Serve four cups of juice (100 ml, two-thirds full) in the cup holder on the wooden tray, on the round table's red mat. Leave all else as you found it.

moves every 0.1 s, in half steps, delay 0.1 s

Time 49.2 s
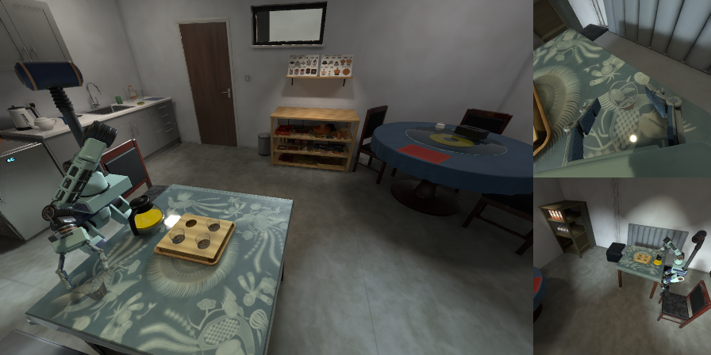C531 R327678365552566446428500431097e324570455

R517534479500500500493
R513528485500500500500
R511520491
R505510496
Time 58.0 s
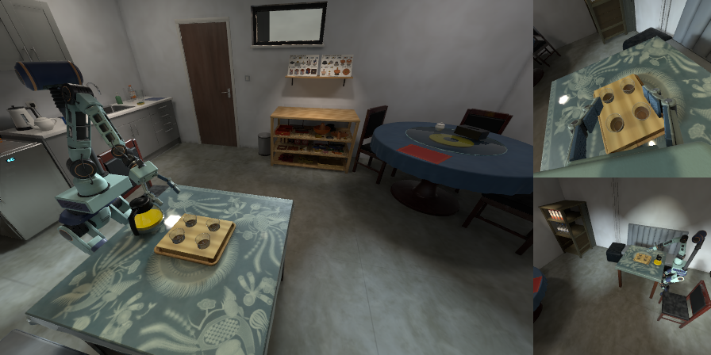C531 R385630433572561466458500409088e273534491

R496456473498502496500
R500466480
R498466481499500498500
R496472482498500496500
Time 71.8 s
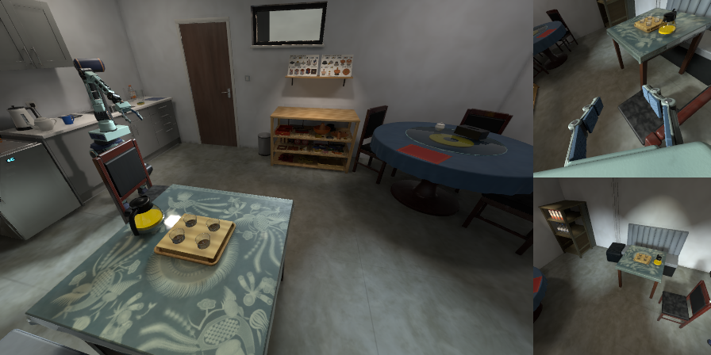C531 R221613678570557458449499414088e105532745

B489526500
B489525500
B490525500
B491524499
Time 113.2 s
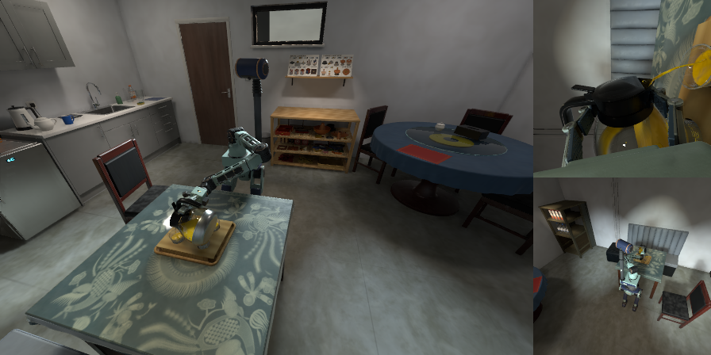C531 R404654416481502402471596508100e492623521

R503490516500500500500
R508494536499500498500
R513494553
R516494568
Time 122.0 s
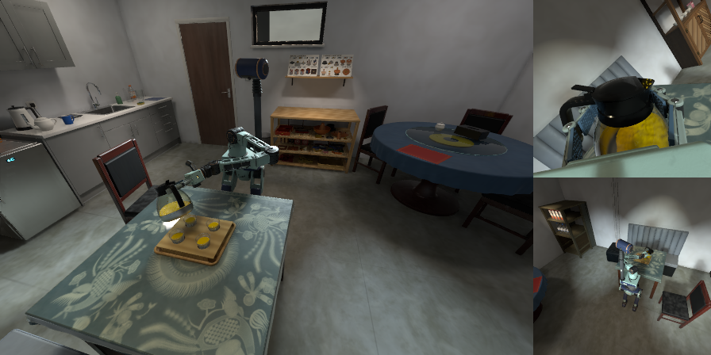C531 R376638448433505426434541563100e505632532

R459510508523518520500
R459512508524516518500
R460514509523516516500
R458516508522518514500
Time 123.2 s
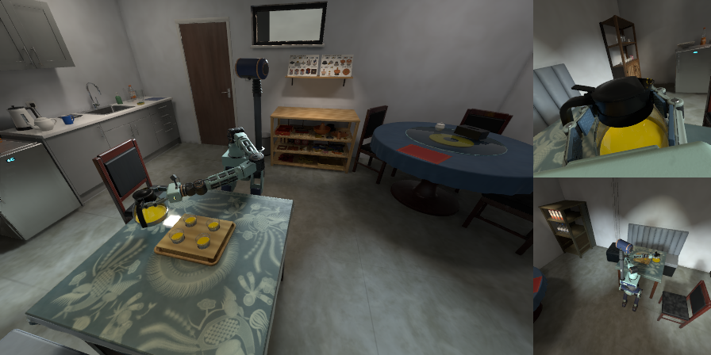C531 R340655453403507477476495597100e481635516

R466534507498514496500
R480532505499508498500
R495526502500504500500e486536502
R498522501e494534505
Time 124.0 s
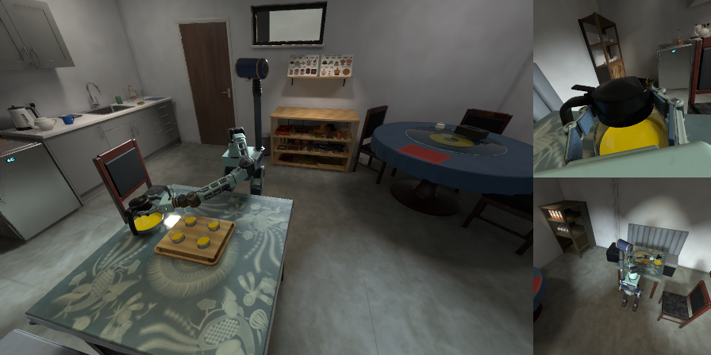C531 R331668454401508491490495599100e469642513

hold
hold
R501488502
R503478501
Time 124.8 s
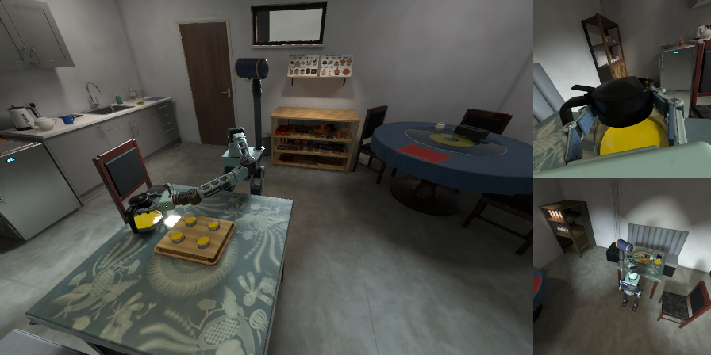C531 R333663454401508488487495599100e472639513

R559452490501482502500
R570452490499478503500
R579452486498476501500
R583450484496476502500
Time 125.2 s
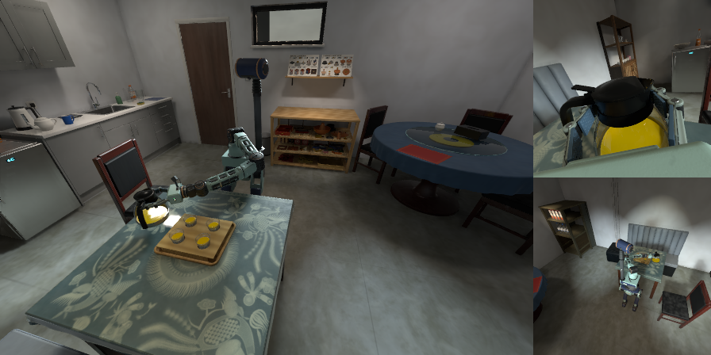C531 R346653452404507474474494596100e485635518

R582454487494476501500
R582460487493476499500
R579464486488476497500
R579468486481476493500
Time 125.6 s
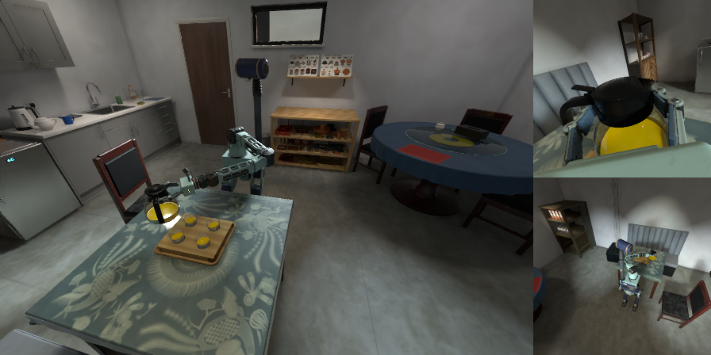C531 R364644449411507456455498589100e500632528

R577474487480478489500
R577480485478480486500
R575486486475480485500
R575490486475478483500
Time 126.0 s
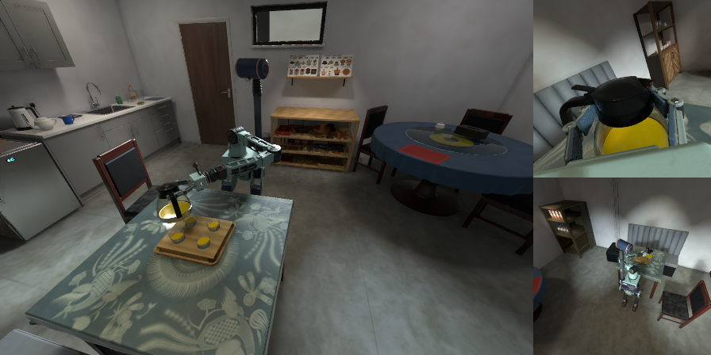C531 R381639446421507440441514579100e510630537

R576492487478478481500
R576494487480478481500
R575496486480478481500
R575498486479480479500
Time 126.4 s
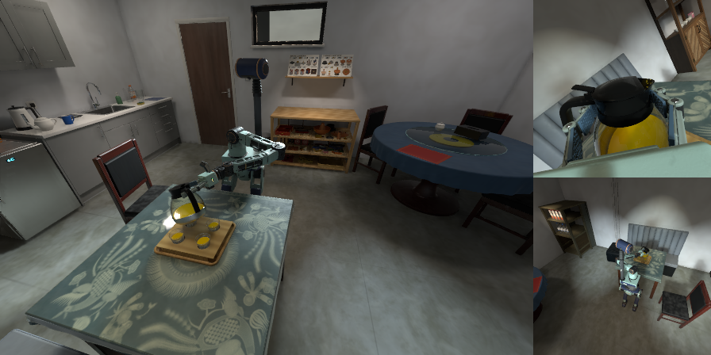C531 R400638443435506424431538562100e518630547

R576500487481480478500e521486532
R576502487483478477500e520478528
R574506488484478474500e516484526
R573512486484478474500e512492521
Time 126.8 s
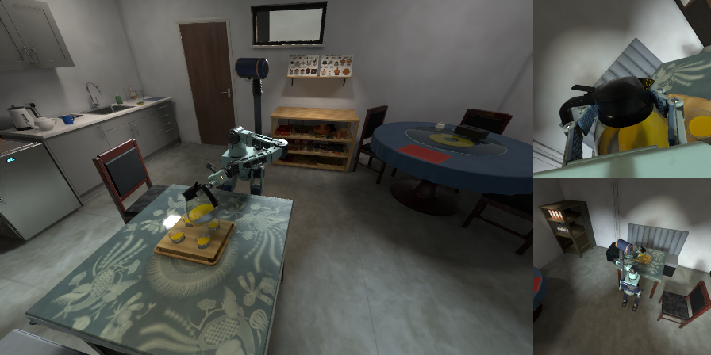C531 R415639440448505415430555546100e521628552

R571524487487478475500e512502521
R569534488488480475500e508508518
R566546490489480476500e507518516
R561556490492482477500e504528514
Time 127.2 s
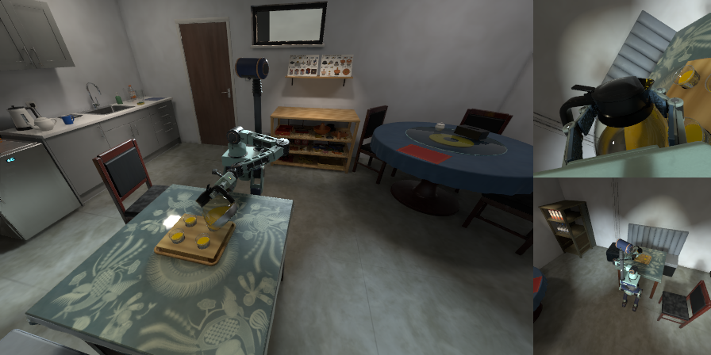C531 R431645437464505407436571529100e524629557

R551560492493484479500e500534509
R543554493494488483500
R533548496498490486500
R525538497499492487500
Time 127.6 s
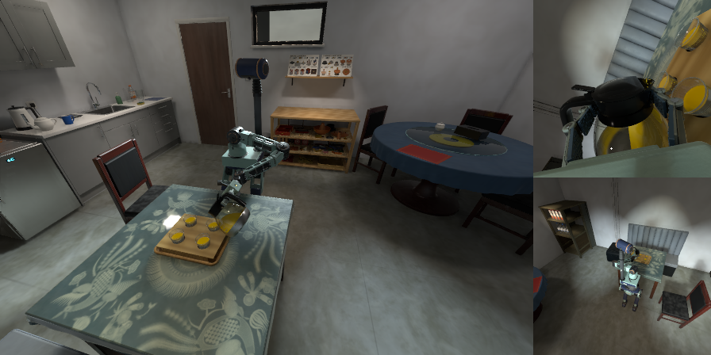C531 R442658435476503403443581517100e524638560

R511518499
hold
hold
hold
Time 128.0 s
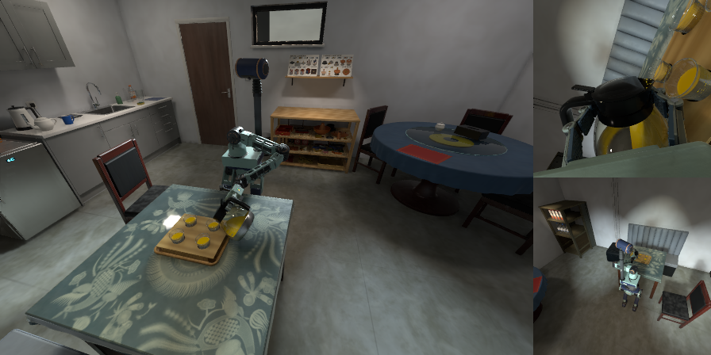C531 R446664435479504402446583515100e524640560

R501496502498500495500
R498496501496498491500
R495496502496498486500
R488494503494500483500
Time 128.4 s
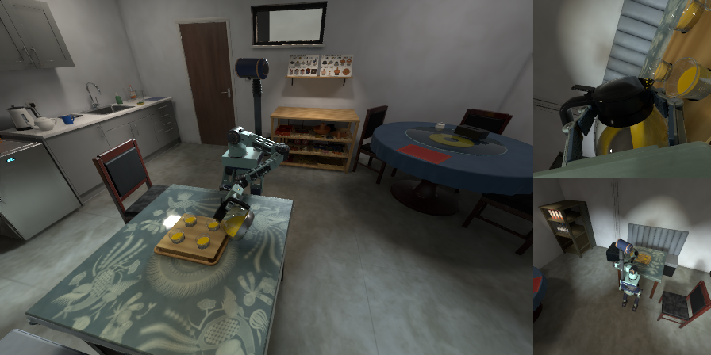C531 R446664435480504402448584514100e523640560

R488492503494500477500
R486492502493500475500
R482492504493500475500
R485494505493500475500
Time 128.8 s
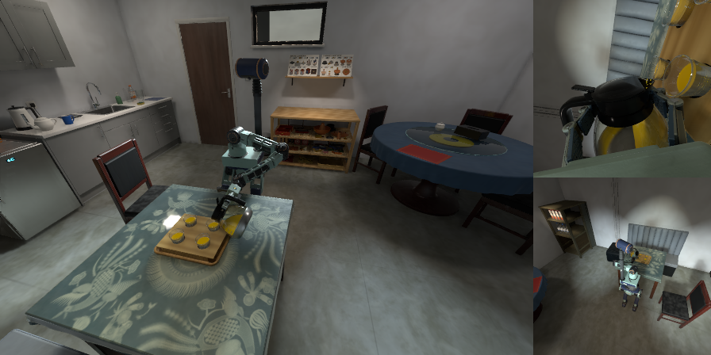C531 R443663435481503402460591510100e522636556

R488494503493500475500
R494496501494500477500
R494496501495500480500
R496498502495500485500
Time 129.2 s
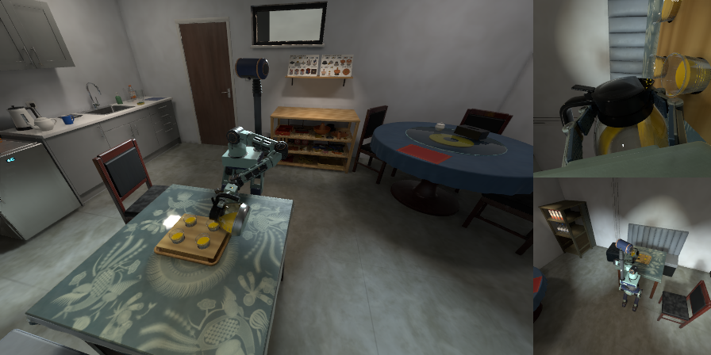C531 R440663436482502402475597506100e521632552

R499498503496500486500
hold
R500496500498500495500
R500496500498500495500
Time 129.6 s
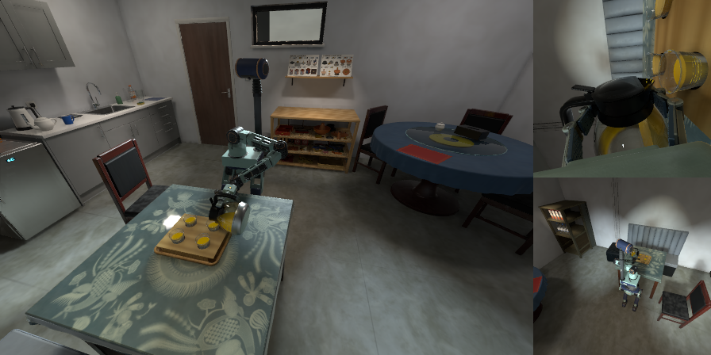C531 R440663436482501402482598504100e520631551

hold
hold
hold
hold
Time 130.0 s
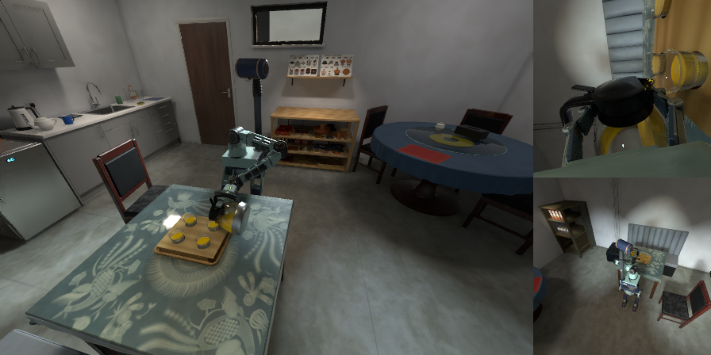C531 R440663436482501402483598504100e520631551

hold
hold
hold
hold
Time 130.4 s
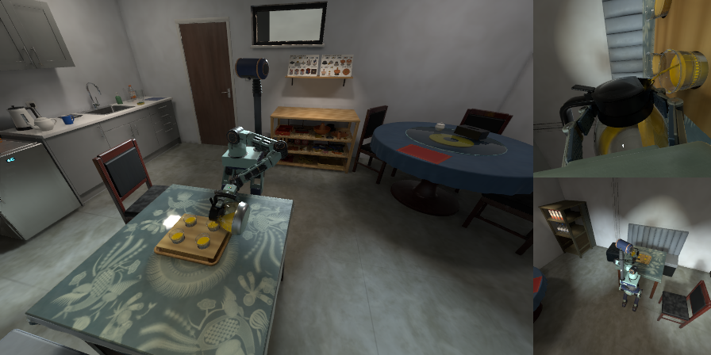C531 R440663436482501402483598504100e520631551

hold
hold
hold
hold
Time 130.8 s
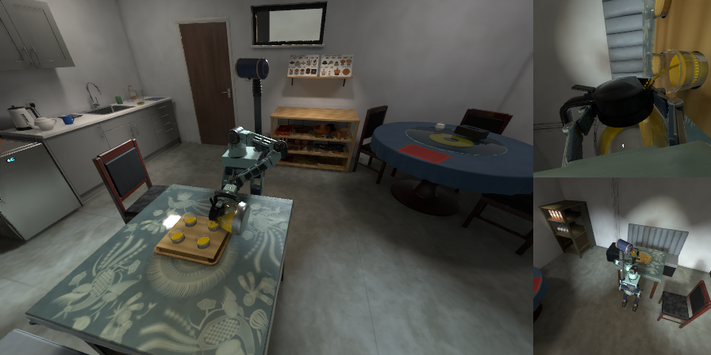C531 R440663436482501402483598504100e520631551

hold
hold
hold
R498494501499500498500
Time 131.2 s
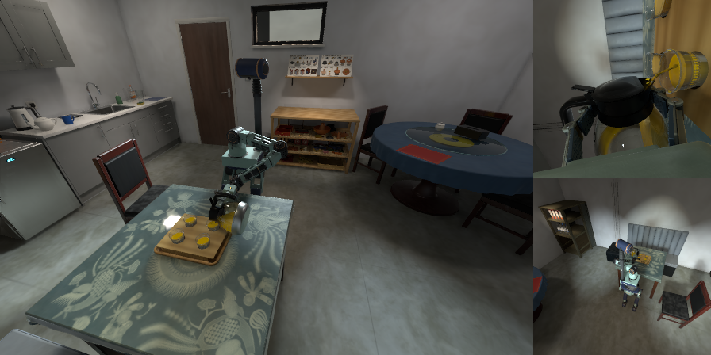C531 R440663436482501402483598504100e520631551

R498494501501500502500
R501494502501500506500
R501492502502500508500
R501492502501500506500
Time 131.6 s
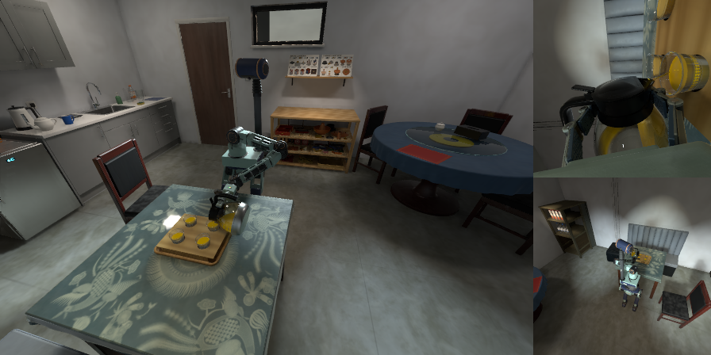C531 R440663436482501402478597505100e520632551

R501494502501500502500
hold
hold
hold
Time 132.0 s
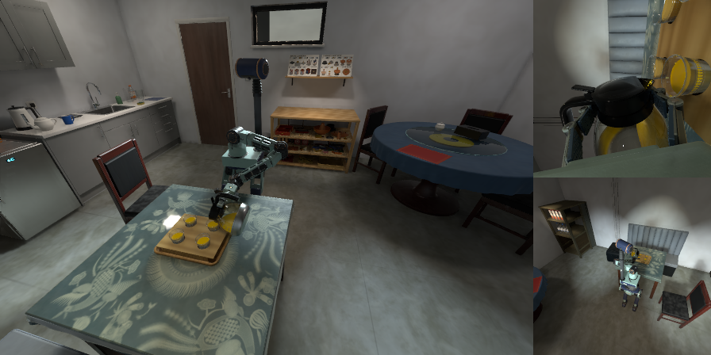C531 R440662436482502402473596507100e521632552

hold
hold
hold
hold
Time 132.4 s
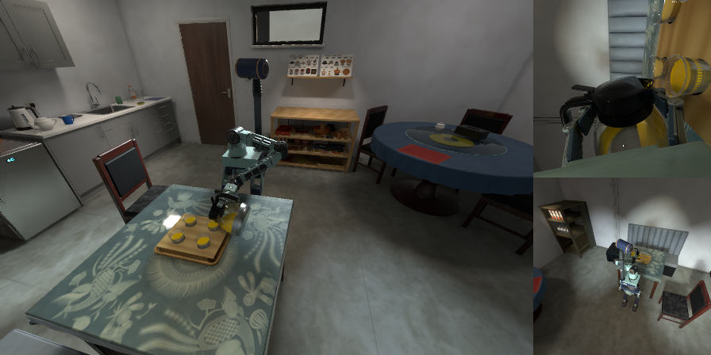C531 R440662436482502402473596507100e521632552

hold
hold
hold
hold
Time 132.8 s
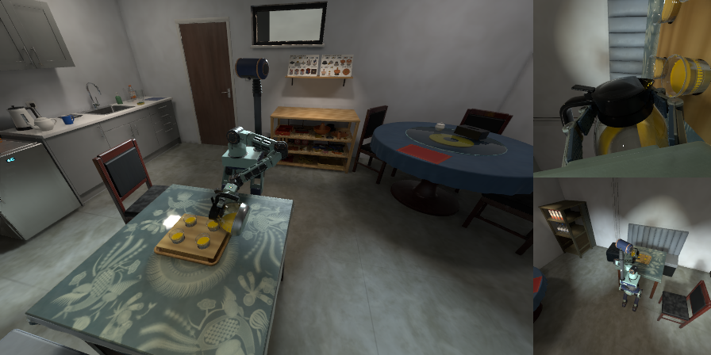C531 R440662436482502402473596507100e521632552

hold
hold
R486480504500504504500
R472462506502508510500
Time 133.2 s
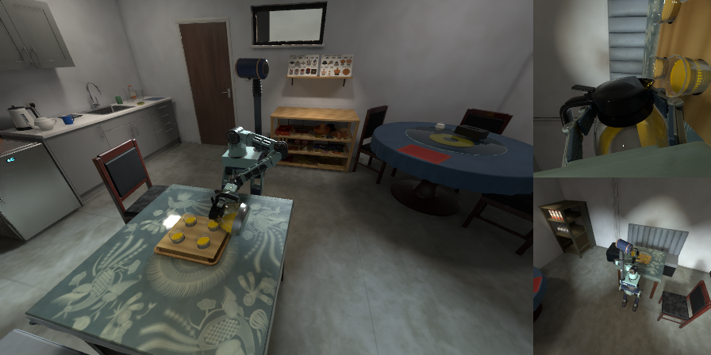C531 R440662436482502402473596507100e521632552

R462446509505512515500
R453438508505516520500
R448434511506518522500
R443438511506518523500
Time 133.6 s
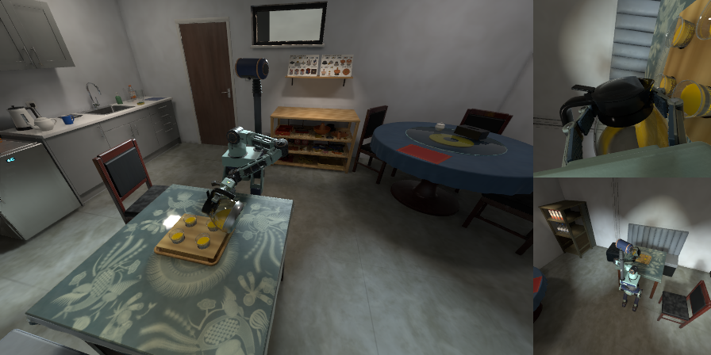C531 R432653437473503404460590514100e521628552

R443448511509518524500
R443460511509518524500
R444470512511518524500
R444478512513518523500
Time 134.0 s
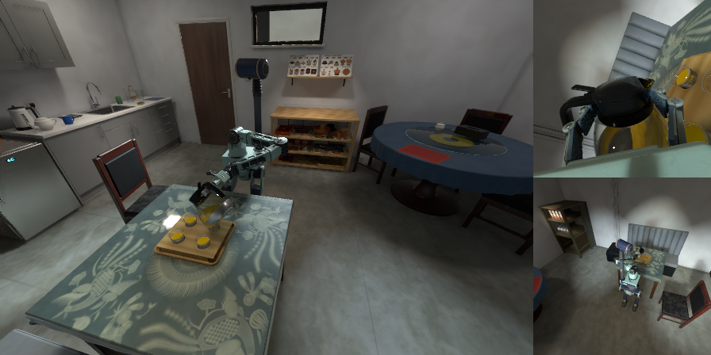C531 R419642439459504409445578528100e520625551

R442480513513518523500
R443486511513516523500
R443488511515516524500
R442490513517518523500
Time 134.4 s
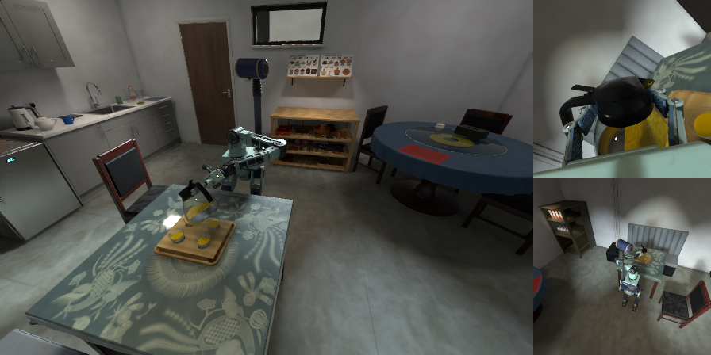C531 R407639441446505416436562545100e518628547

R444490512518518520500
R446492512518516520500
R444494512520516519500
R442496513520518519500
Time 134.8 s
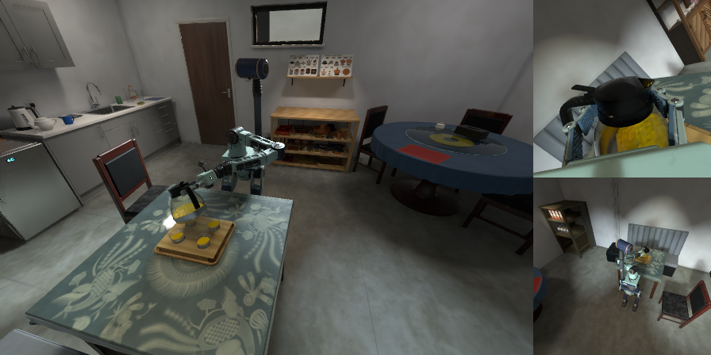C531 R394637443434505425433541562100e514630543

R444498512522518519500
R446502512522516519500
R443502511521516517500
R441506511523516516500
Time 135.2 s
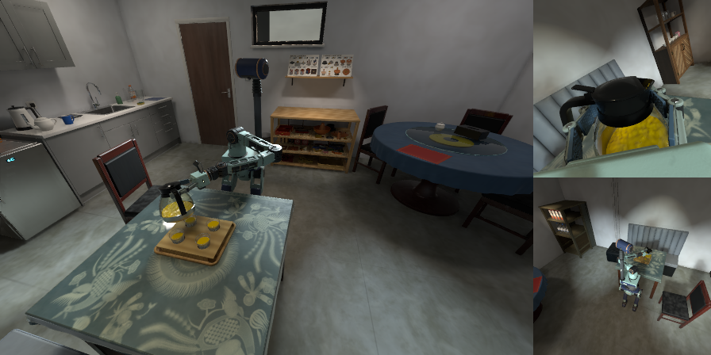C531 R381638446423506436438518577100e510632537

R438510513521518512500
R434518515517522508500
R428526515511524504500
R423532515507524501500
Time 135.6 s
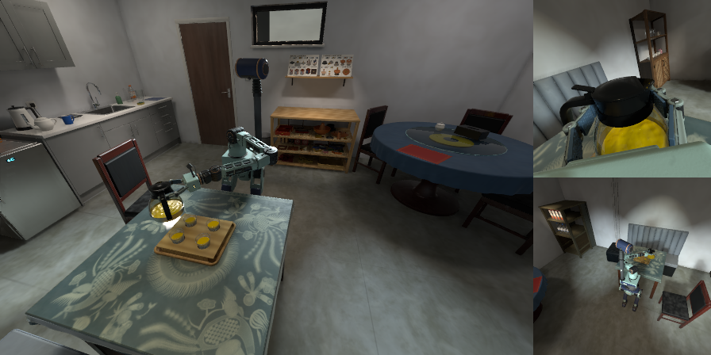C531 R367641448414507450450499586100e502631529

R422536516504526498500
R420538517501528497500
R417540516499528498500
R422540516499526498500
